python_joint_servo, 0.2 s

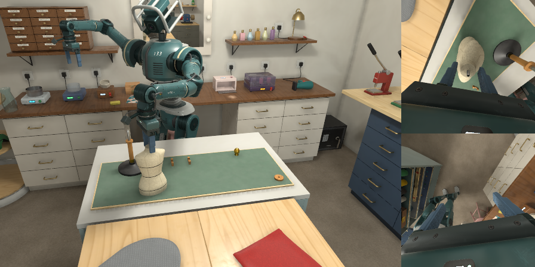R joints 8 116 5 106 118 -94 17, 343 -439 346, 0 0 -100, 0 -100 0, 110. L joints 84 46 -65 44 72 -100 -25, 573 483 210, 1 -1 -100, -34 -94 0, 48. Torso joints 490. Base. Camera 1153 1212 730, -69 -57 -45, -64 77 0
right.servo_j([0.131, 2.017, 0.084, 1.853, 2.060, -1.649, 0.291])
right.gripper.move(0.110)
left.servo_j([1.458, 0.804, -1.128, 0.765, 1.257, -1.751, -0.428])
left.gripper.move(0.048)
torso.move(0.490)
base.move(0.000, 0.000, 0.000)

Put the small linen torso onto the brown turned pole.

left.servo_j([1.452, 0.804, -1.127, 0.767, 1.258, -1.747, -0.426])
